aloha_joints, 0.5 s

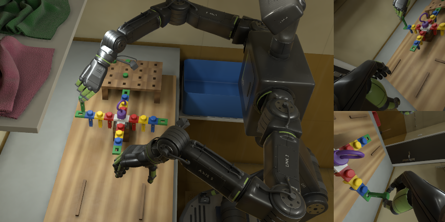R joints 98 20 -100 69 101 -37 -52, 655 3 199, 57 -2 -82, 4 100 0, 8, tips 15 31 124, 16 62 125, 7 45 62, -10 42 56, -22 42 51. L joints 96 85 -82 114 93 -67 4, 437 355 231, 0 2 -100, -90 44 1, 66, tips 15 -6 124, 21 -87 125, 4 -87 125, -13 -87 121, -27 -87 110. Torso joints 432. Base. Camera 388 1103 1161, -2 -74 -67, -100 -3 6
[1.681, 1.476, -1.424, 1.982, 1.624, -1.162, 0.070, 0.69, 0.015, -0.006, 0.124, 0.021, -0.087, 0.125, 0.004, -0.087, 0.125, -0.013, -0.087, 0.121, -0.027, -0.087, 0.110, 1.705, 0.340, -1.745, 1.212, 1.769, -0.639, -0.907, 0.08, 0.015, 0.031, 0.124, 0.016, 0.062, 0.125, 0.007, 0.045, 0.062, -0.010, 0.042, 0.056, -0.022, 0.042, 0.051, 0.432, 0.000, 0.000, 0.000]

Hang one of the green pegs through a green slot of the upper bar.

[1.681, 1.475, -1.424, 1.982, 1.624, -1.162, 0.069, 0.69, 0.015, -0.006, 0.125, 0.021, -0.087, 0.125, 0.004, -0.087, 0.125, -0.013, -0.087, 0.121, -0.027, -0.090, 0.109, 1.678, 0.320, -1.729, 1.160, 1.782, -0.643, -0.952, 0.00, 0.017, 0.044, 0.120, 0.017, 0.049, 0.121, 0.007, 0.045, 0.062, -0.010, 0.042, 0.056, -0.021, 0.041, 0.051, 0.432, 0.000, 0.000, 0.000]
